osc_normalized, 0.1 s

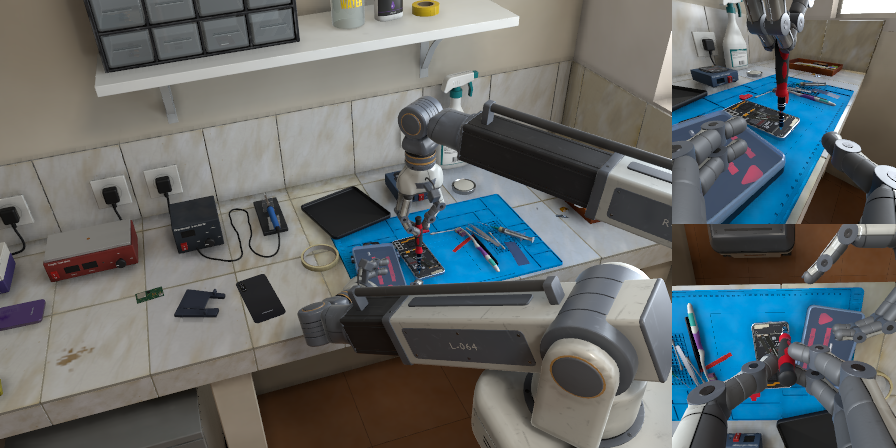R 578 181 148, 0 -1 -100, -3 100 -1, 6, tips 0 -13 145, 12 12 146, -12 9 147. L 531 244 66, 52 -83 -22, -85 -53 0, 69, tips 0 44 145, 12 -42 147, -12 -43 147. Camera -360 583 896, 79 -19 -59, -28 -96 -7

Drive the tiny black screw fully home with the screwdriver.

[-0.003, 0.002, -0.004, -0.002, 0.016, 0.353, 1.00, 0.000, 0.000, 0.000, 0.000, 0.000, 0.000, 0.000, 0.000, 0.000, 0.000, 0.000, 0.000, 0.000, 0.000, 0.000, -0.10, 0.000, 0.000, 0.000, 0.000, 0.000, 0.000, 0.000, 0.000, 0.000]
